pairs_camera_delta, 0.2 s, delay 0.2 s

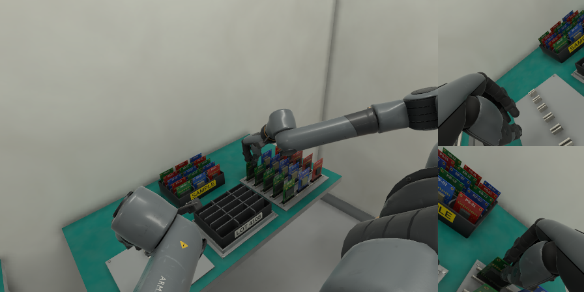R 117 55 984, 4 83 56, -63 -41 65, 0, tips 17 38 124, 24 54 125, 6 53 125, -13 40 67. L -155 211 581, 4 82 57, 63 42 -65, 10, tips 16 -34 123, 25 -60 124, 6 -60 124, -13 -40 67. Camera 643, -9 -85 -52

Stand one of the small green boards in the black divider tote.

R: position x=-3 y=-30 z=-18 thumb thumb_x=+2 thumb_y=+18 thumb_z=-8 index index_x=-1 index_y=-9 index_z=-5 middle middle_x=+0 middle_y=-7 middle_z=-5 ring ring_x=+0 ring_y=+0 ring_z=-3 | L: position x=+0 y=+0 z=+0 rotation rx=+0.0 ry=+0.0 rz=+0.1 grip=-1 thumb thumb_x=+0 thumb_y=+0 thumb_z=+0 index index_x=+0 index_y=+0 index_z=+0 middle middle_x=+0 middle_y=+0 middle_z=+0 ring ring_x=+0 ring_y=+0 ring_z=+0
